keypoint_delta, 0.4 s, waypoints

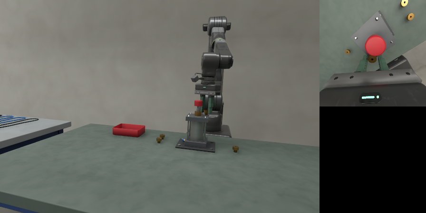R 219 138 894, 0 100 0, -65 0 76, 30. Base. Camera 300, 0 14 99, 100 -3 0

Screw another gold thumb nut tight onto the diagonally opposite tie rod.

R484430500504501505494501495 B500500500
